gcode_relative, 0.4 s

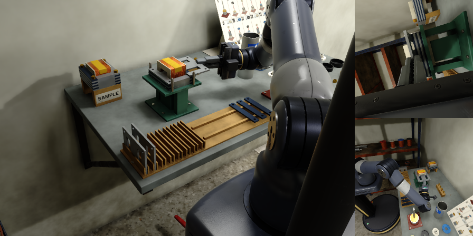R 577 -186 121, 32 95 1, 0 1 -100, 5. Base. Camera -153 405 566, 67 -47 -58, -56 -83 1

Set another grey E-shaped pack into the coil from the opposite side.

G91 G1 X0.6 Y27.3 Z0.0 A0.0 B0.0 C0.0 S0.0
